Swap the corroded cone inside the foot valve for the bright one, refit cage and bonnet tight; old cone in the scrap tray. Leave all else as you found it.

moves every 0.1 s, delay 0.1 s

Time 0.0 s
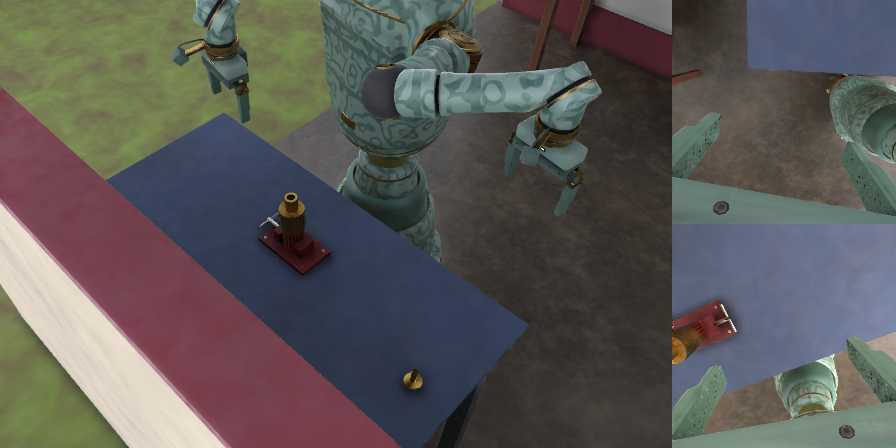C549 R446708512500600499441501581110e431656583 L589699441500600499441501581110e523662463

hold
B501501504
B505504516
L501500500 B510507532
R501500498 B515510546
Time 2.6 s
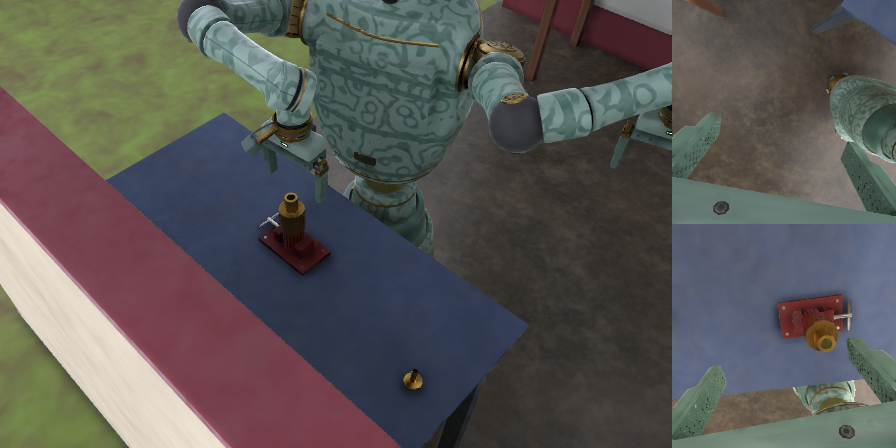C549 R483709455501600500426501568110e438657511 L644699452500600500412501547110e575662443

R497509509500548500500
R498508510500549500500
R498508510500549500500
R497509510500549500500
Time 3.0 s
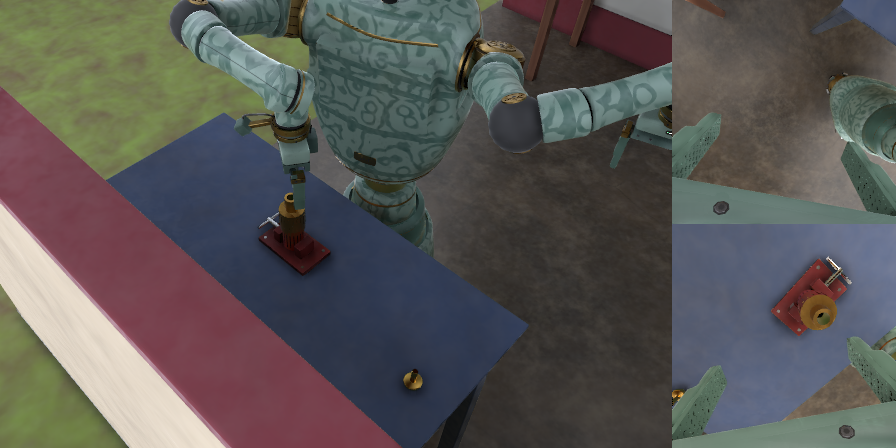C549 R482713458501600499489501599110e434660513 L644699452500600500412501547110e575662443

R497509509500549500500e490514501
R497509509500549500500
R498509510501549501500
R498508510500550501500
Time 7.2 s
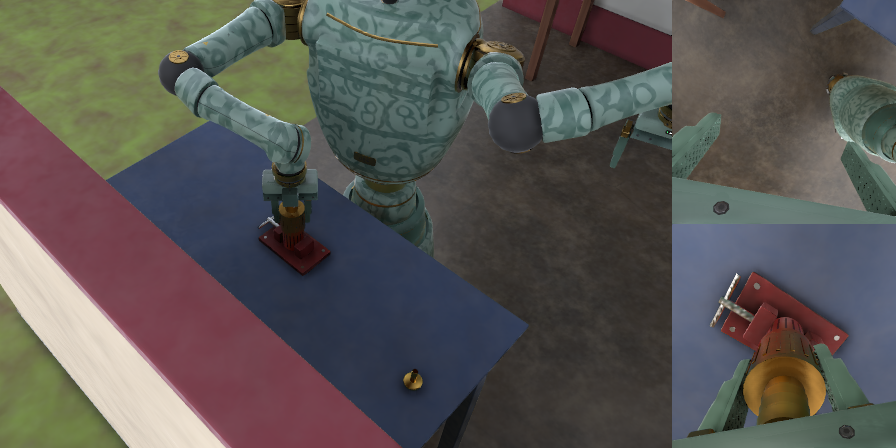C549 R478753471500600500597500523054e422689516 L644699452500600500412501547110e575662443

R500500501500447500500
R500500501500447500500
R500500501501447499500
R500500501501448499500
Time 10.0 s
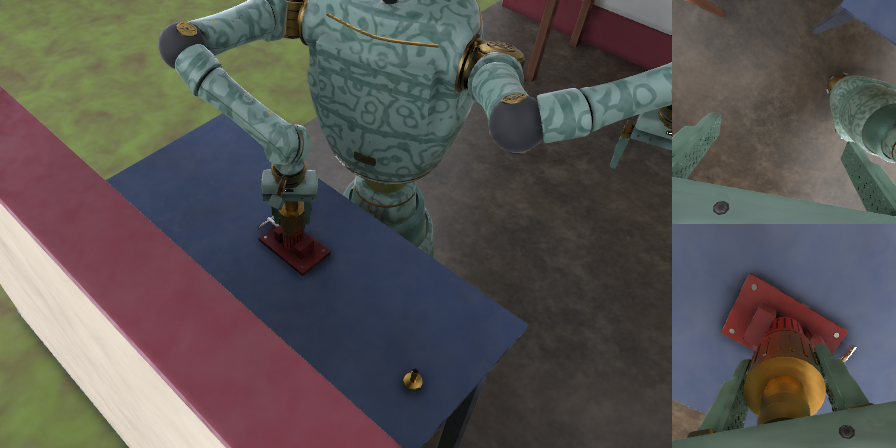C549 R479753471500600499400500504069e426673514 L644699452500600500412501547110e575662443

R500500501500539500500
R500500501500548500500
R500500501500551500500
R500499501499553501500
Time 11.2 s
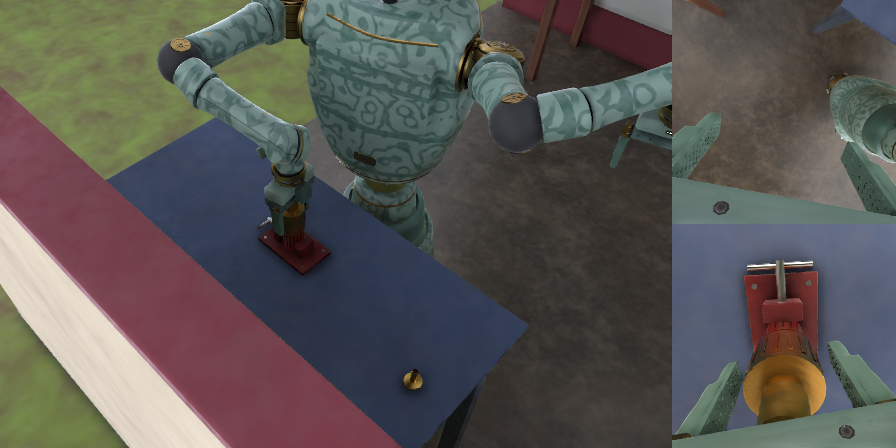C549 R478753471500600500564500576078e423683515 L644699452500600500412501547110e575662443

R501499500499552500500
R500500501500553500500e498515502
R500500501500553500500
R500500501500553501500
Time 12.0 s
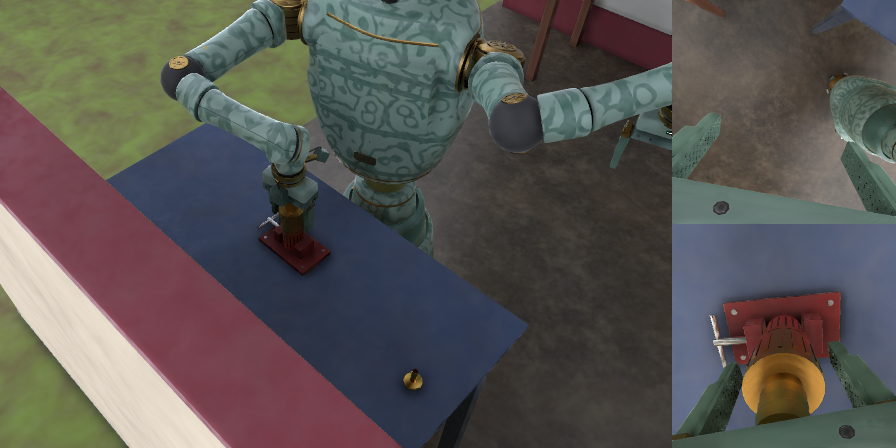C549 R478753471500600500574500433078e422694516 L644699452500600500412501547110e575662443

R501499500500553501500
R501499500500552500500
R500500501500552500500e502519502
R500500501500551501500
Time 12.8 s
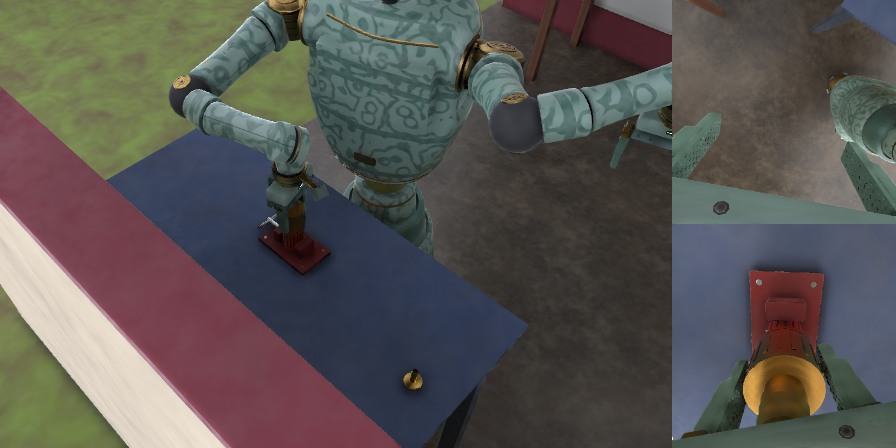C549 R479753471500600500451500413054e424707517 L644699452500600500412501547110e575662443

R500499501500461500500
R500499501500450500500
R500499501500446500500
R500499501500445500500
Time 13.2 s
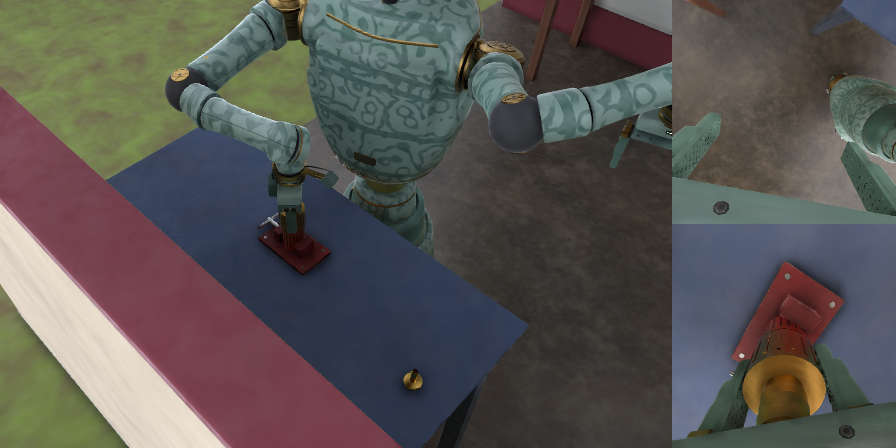C549 R479753471500600500511500401054e423702517 L644699452500600500412501547110e575662443

R500499500500446500500
R500499500500446500500
R500499500500445500500
R500499500500445500500
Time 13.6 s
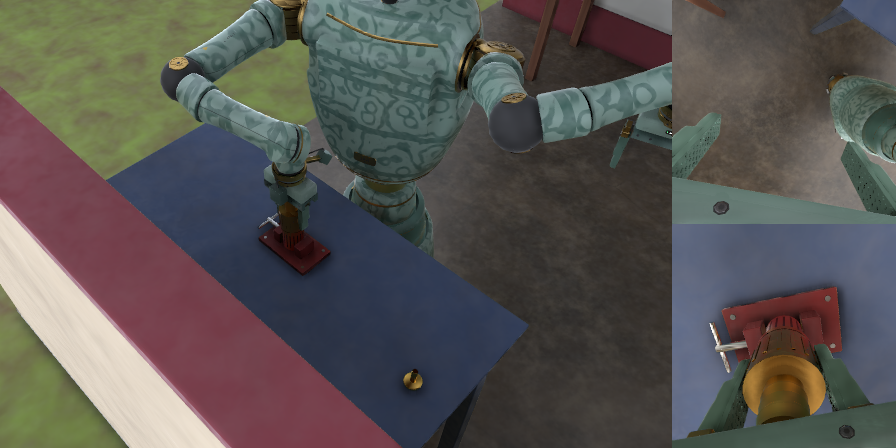C549 R479753471500600500581500441054e422695516 L644699452500600500412501547110e575662443

R500499500500446500500
R500499500500446500500
R500499500501446500500
R500499500501445500500
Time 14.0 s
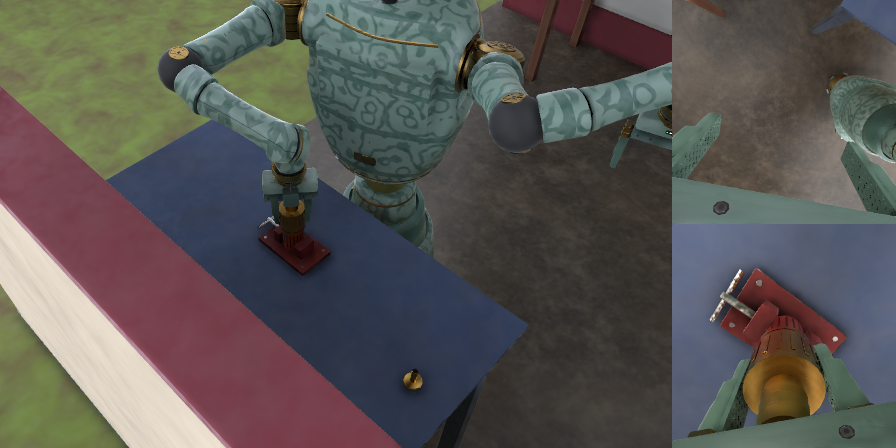C549 R479753471500600500598500520054e422688516 L644699452500600500412501547110e575662443

R500499500500445500500e502491499
R500499500500446500500
R500499500500446500500
R500499500500446500500
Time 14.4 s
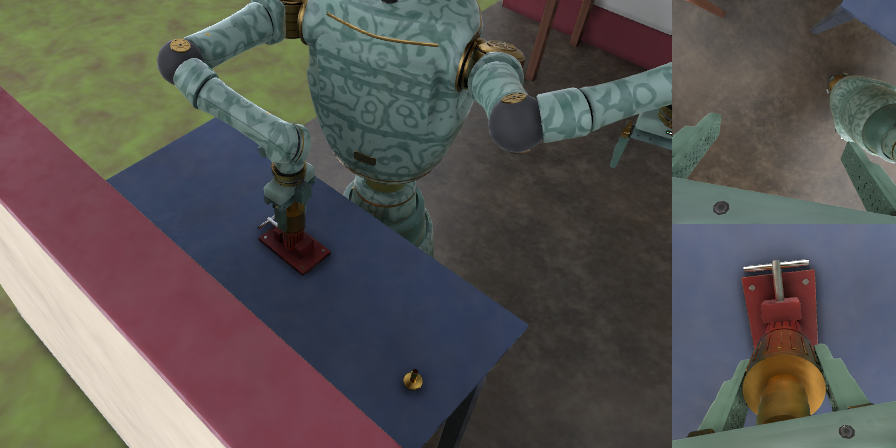C549 R478753471500600500552500586054e423684515 L644699452500600500412501547110e575662443

R500499501501445500500
R500499501501445500500
R500499501501446500500
R500499501501446500500
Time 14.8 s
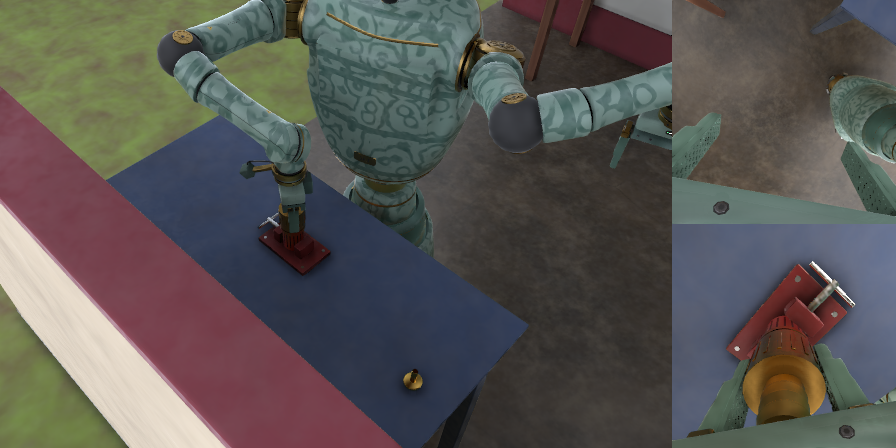C549 R478753471500600499471501596054e424678515 L644699452500600500412501547110e575662443

R500499501501446500500
R500499501501445500500
R500499501501445500500
R500499502501447500500
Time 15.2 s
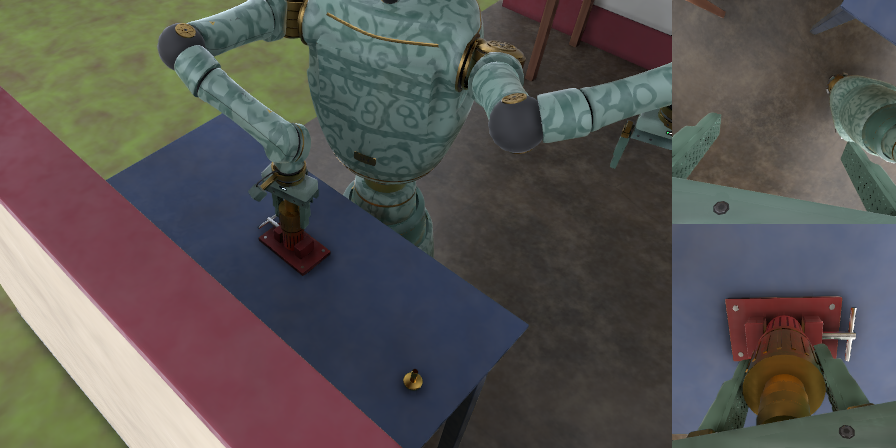C549 R479753471500600499410501543054e425674514 L644699452500600500412501547110e575662443

R500499502501456500500
R499499502501467500500
R499499502501482501500
hold
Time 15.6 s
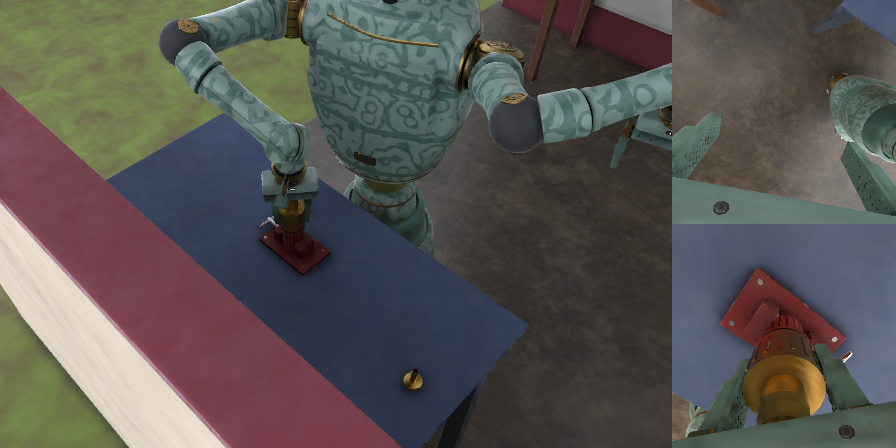C549 R479753471500600499401500485054e427672514 L644699452500600500412501547110e575662443

hold
R500499501500500500500
hold
hold
hold
R500499501500500500500
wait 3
R500499501500503500524
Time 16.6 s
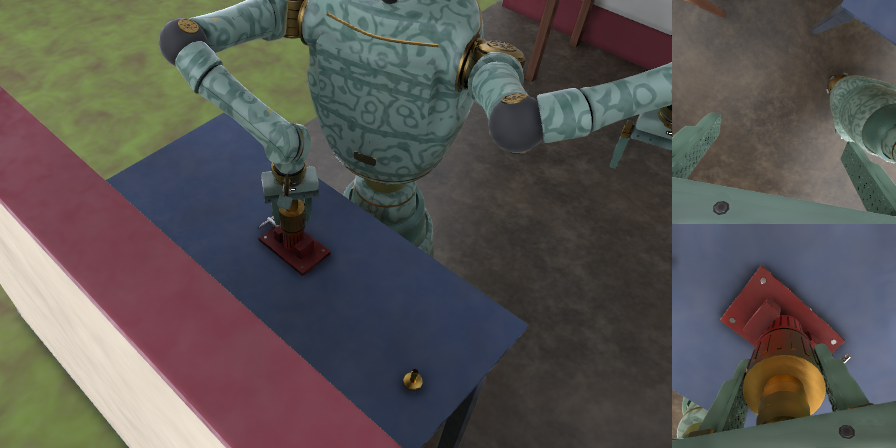C549 R479753471500600500402500483054e427671514 L644699452500600500412501547110e575662443

R500499501500514501500
R499500502500527501500
R499500501500540500500
R500500500500549500500
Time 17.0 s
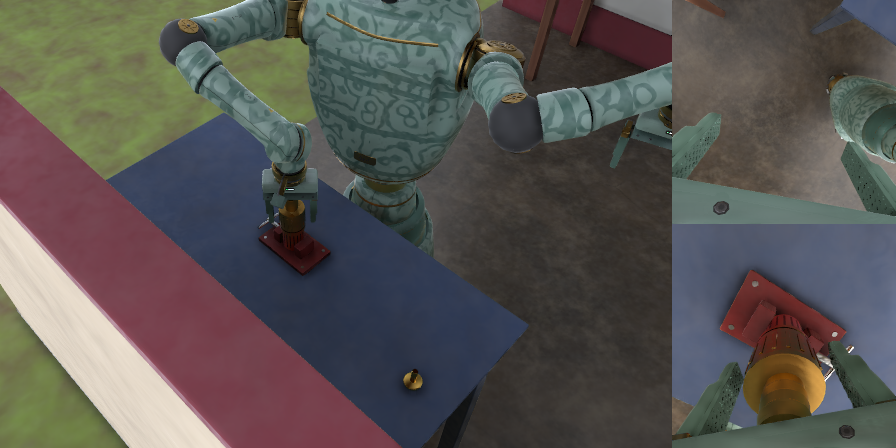C549 R479753471500600500400500504078e427672514 L644699452500600500412501547110e575662443

R500499500500553500500
R500499501500554500500
R500500501499554501500
R500500500499554501500
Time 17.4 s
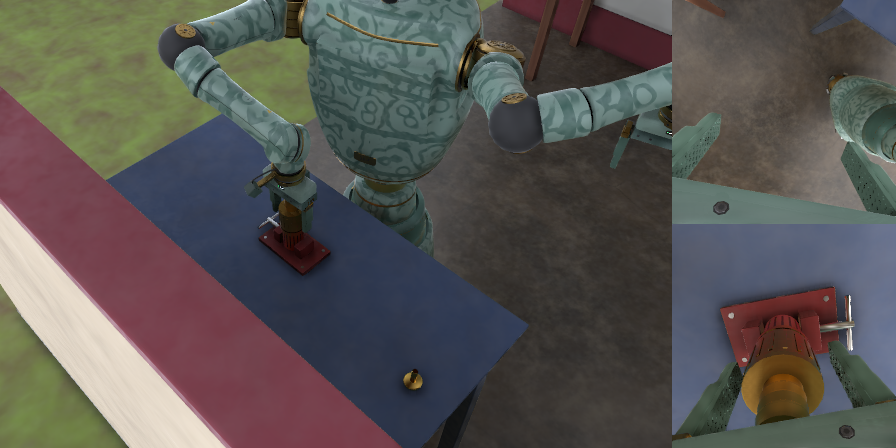C549 R478753471500600500432500573078e425675514 L644699452500600500412501547110e575662443

R500500500500555500500
R500499500500555500500
R500499500499555500500
R501500501499554500500
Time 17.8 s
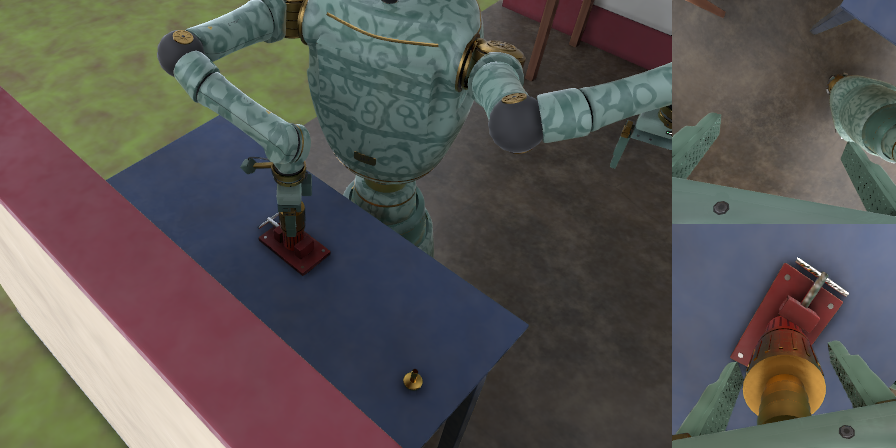C549 R478753471500600500508500600078e424679515 L644699452500600500412501547110e575662443

R500500501500554500500
R500500500500554501500
R501500500500554501500
R501499501500554500500
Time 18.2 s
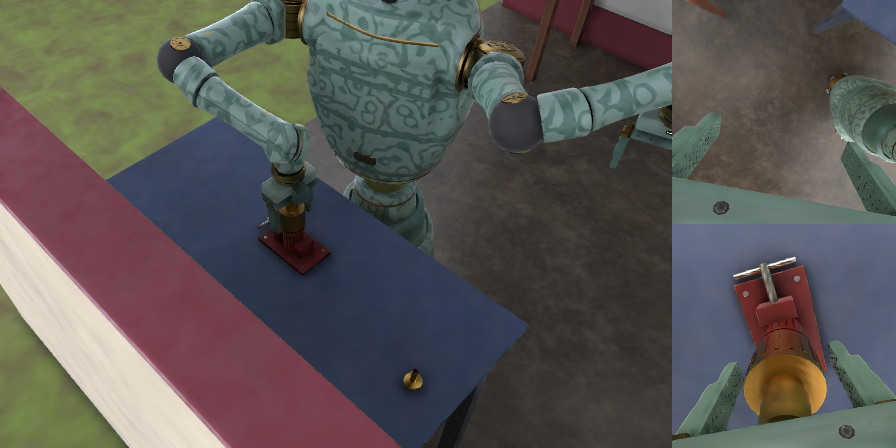C549 R478753471500600500579500561078e423683515 L644699452500600500412501547110e575662443

R500499501499555500500
R500500501499555501500
R500500500500554500500
R500499500500554500500e500517501
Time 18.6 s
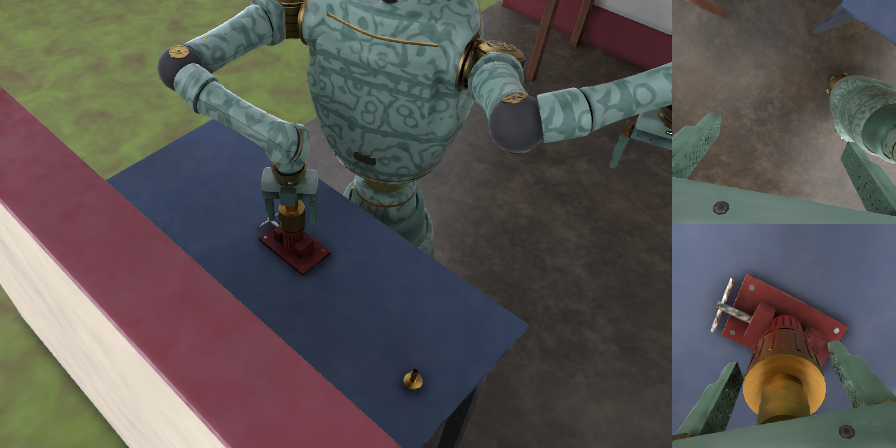C549 R479753471500600500599500483078e422688516 L644699452500600500412501547110e575662443

R500500501500554501500
R501500501500555500500
R501500500500554500500
R500500500500554501500
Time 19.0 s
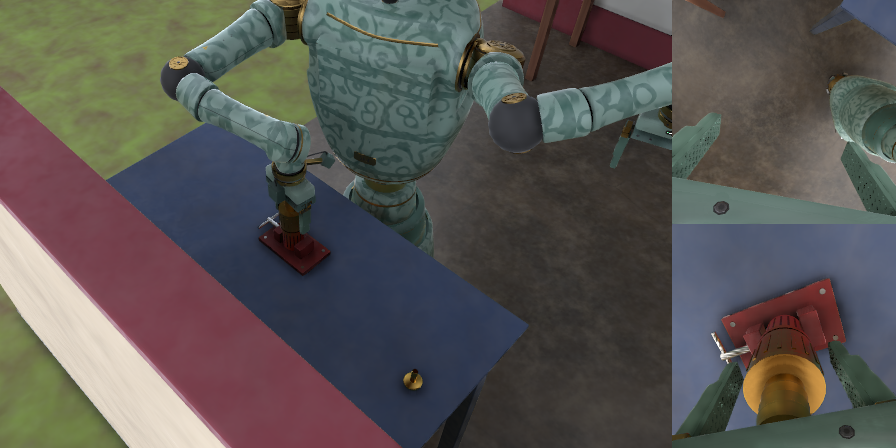C549 R479753471500600500545500411078e422697517 L644699452500600500412501547110e575662443

R500499500500554501500
R500499501500553500500
R500500501500544500500
R500500501500531501470
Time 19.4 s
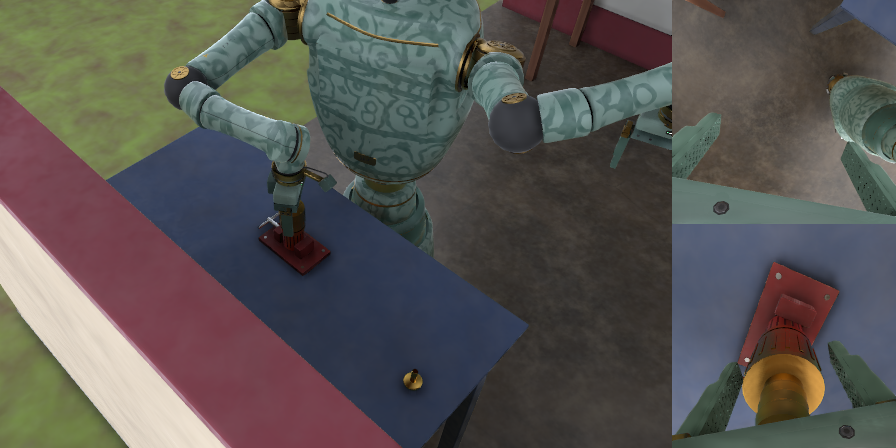C549 R479753471500600500475500403078e423702517 L644699452500600500412501547110e575662443

R500500500500505500500
R501500500500480500500
R500500501500461500500
R500500501500450500500
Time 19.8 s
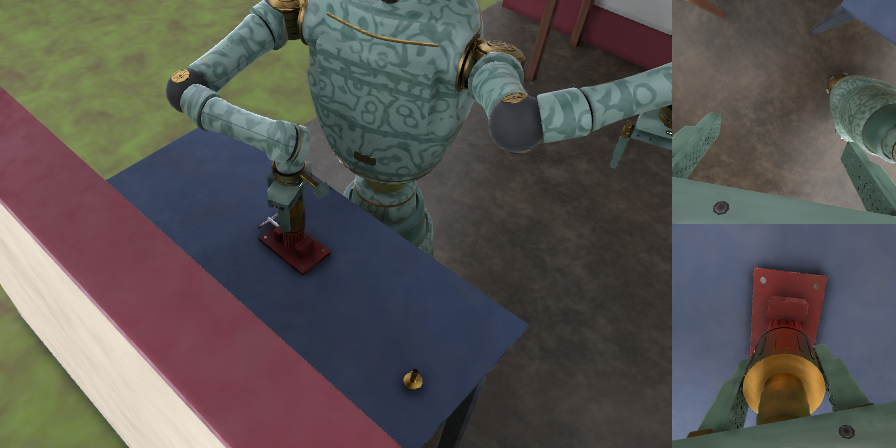C549 R478753471500600500464500407054e423702517 L644699452500600500412501547110e575662443

R500499501500446500500
R500499501500445500500
R500499501501445500500
R500498501501445500500
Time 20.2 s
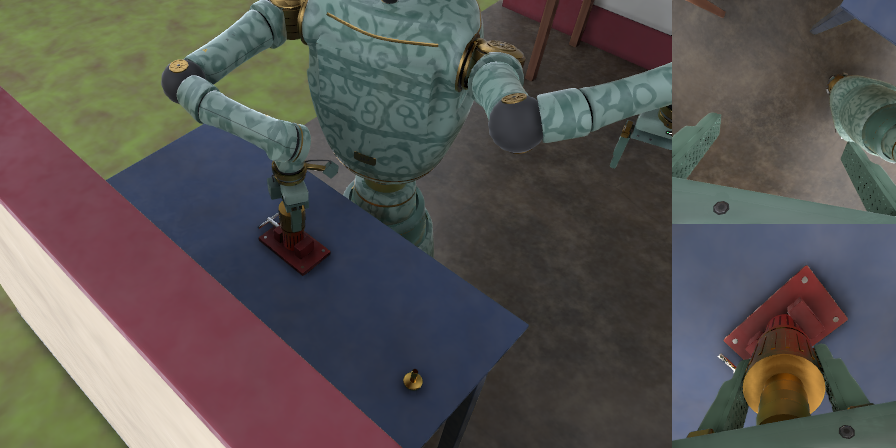C549 R479752471500600500550500413055e422694516 L644699452500600500412501547110e575662443

R500498501501445500500
R500497501501446500500
R500497501501446500500
R500496501501445500500
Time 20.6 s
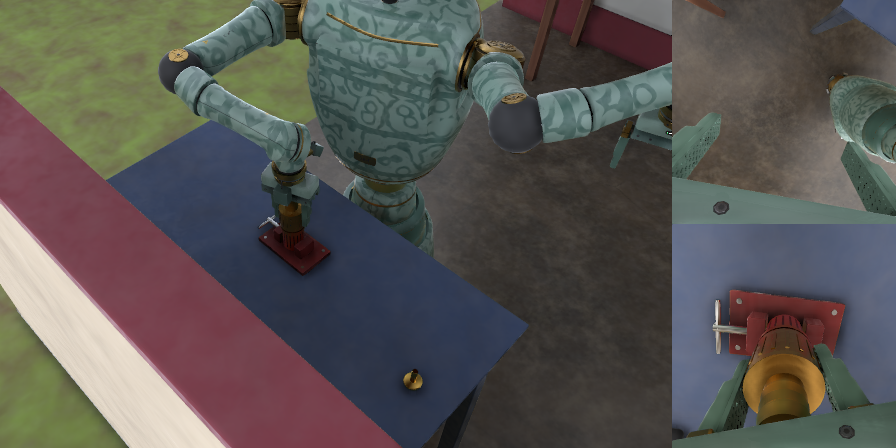C549 R479752471500600500595500469055e422689516 L644699452500600500412501547110e575662443

R500496501501446500500
R500496501501446500500
R500496501500446500500e502490499
R500496501500445500500
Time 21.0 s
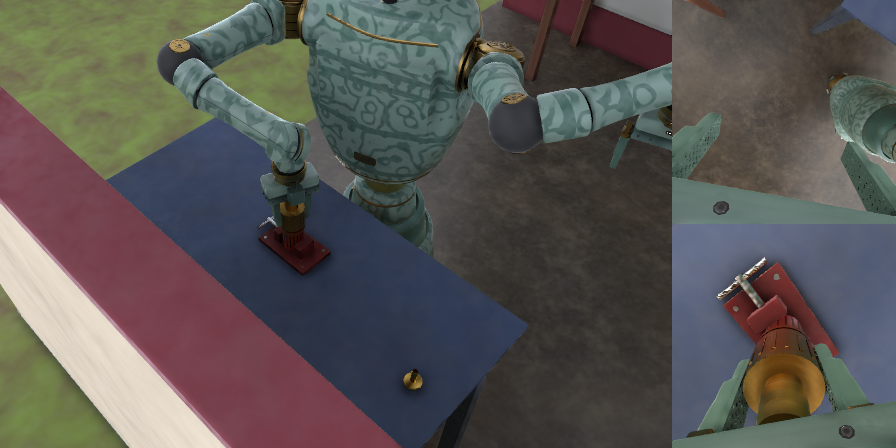C549 R479752471500600500587500549055e423683515 L644699452500600500412501547110e575662443

R500496501501445500500
R500496501501446500500
R500496501501446500500
R500496501501446500500
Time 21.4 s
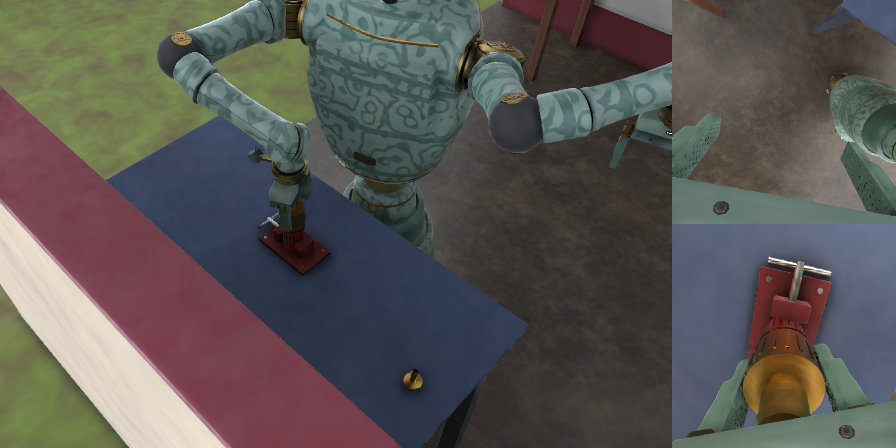C549 R479752471500600499522501597055e424679515 L644699452500600500412501547110e575662443

R500496501501446500500
R500496501501445500500
R500496501501445500500
R500496501501446500500
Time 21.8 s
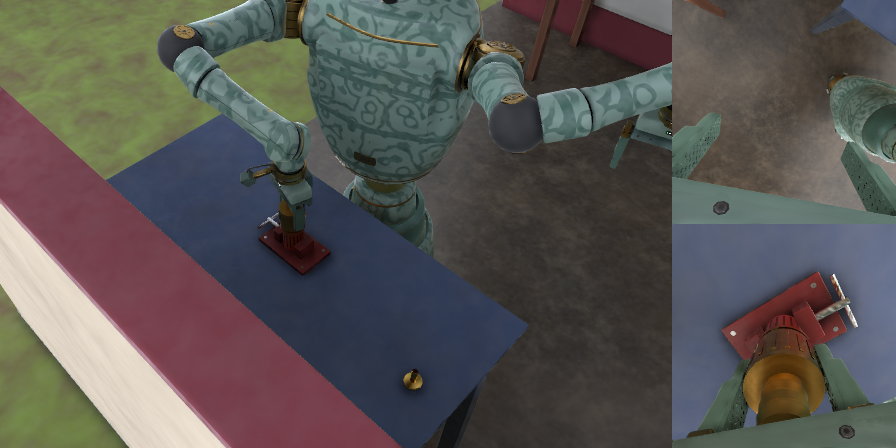C549 R479752471500600499443501582055e425675515 L644699452500600500412501547110e575662443

R500496501501446500500
R499496501501447500500
R499496501501455500500
R499496501501468500500
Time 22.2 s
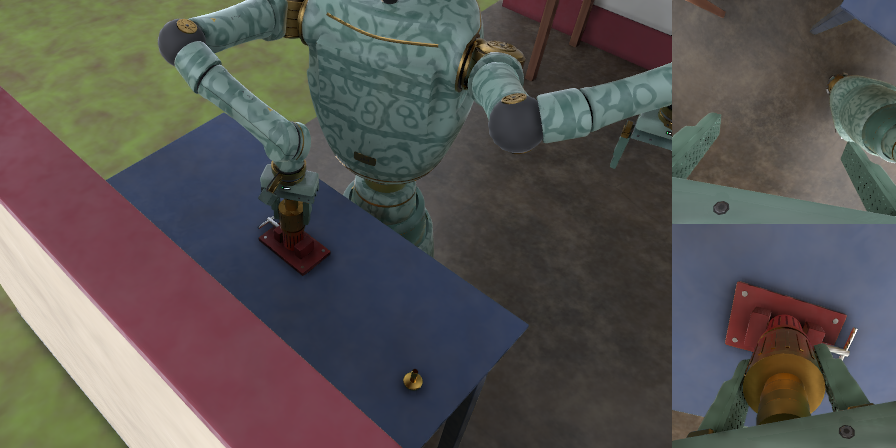C549 R479752471500600499401501514055e426671514 L644699452500600500412501547110e575662443

R499496501501482501500
hold
hold
R499497501501513501524
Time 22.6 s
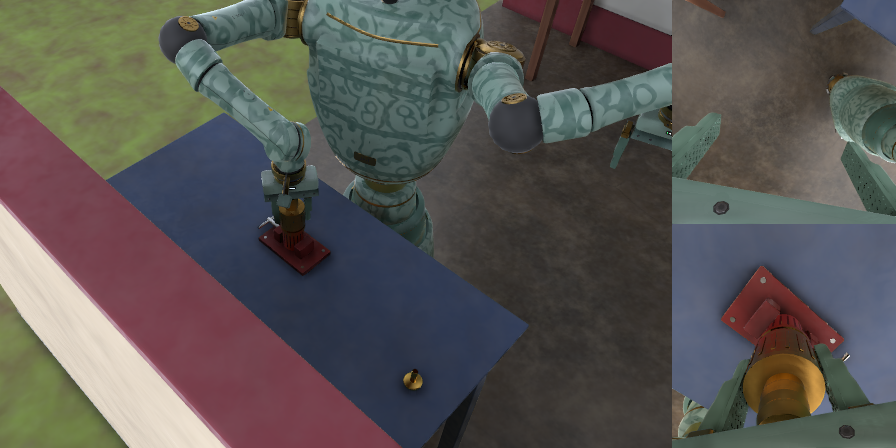C549 R479752471500600499401500483055e427670514 L644699452500600500412501547110e575662443

R499497501500528501500
R500499501500541500500
R500502501500550500500
R500502501500554500500
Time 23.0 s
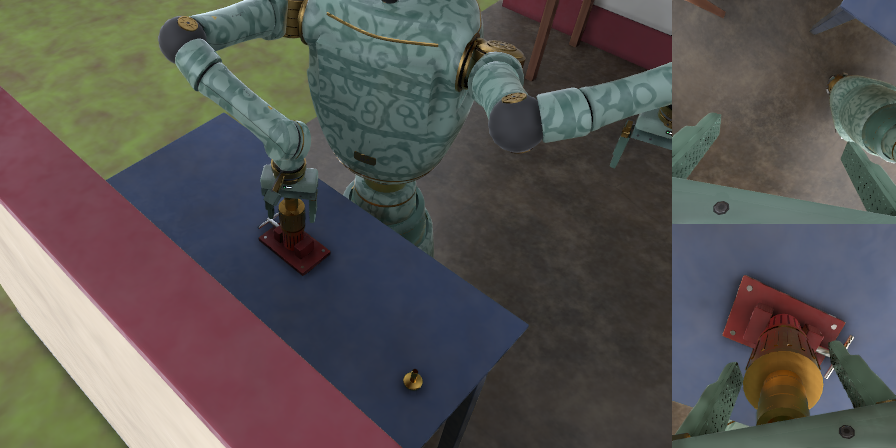C549 R479751471500600499402500520079e426671514 L644699452500600500412501547110e575662443

R500501501500554500500
R500501501500554501500
R500501500500554501500e497512500
R501500500500554500500
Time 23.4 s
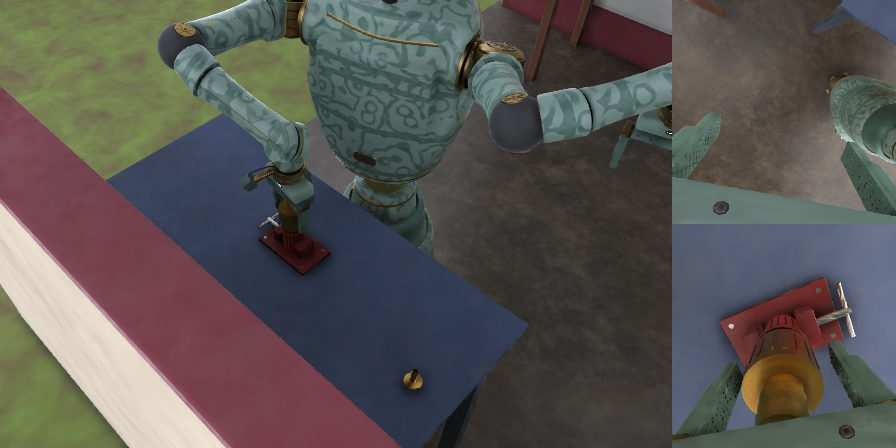C549 R478752471500600500448500586079e425675514 L644699452500600500412501547110e575662443

R500500501500555500500
R500500501499555500500
R500500501499555500500
R500499500500554501500
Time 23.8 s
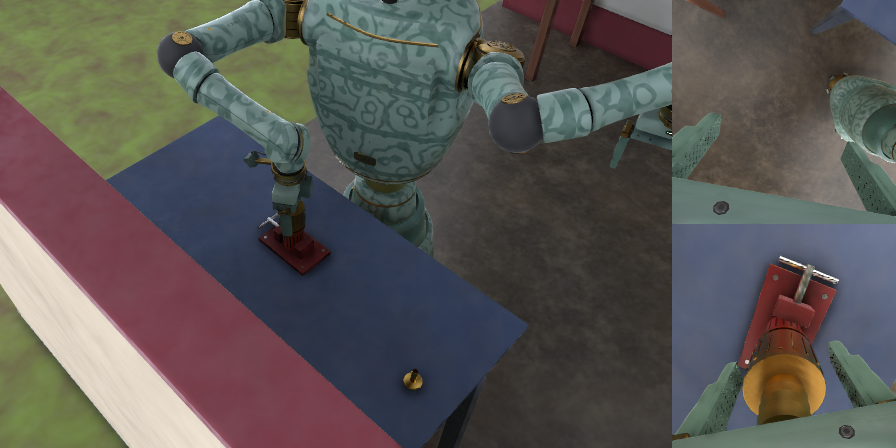C549 R479752471500600500529500596079e424680515 L644699452500600500412501547110e575662443

R500499500500554501500
R501499500499554500500
R501500501499554500500
R500500501500554500500
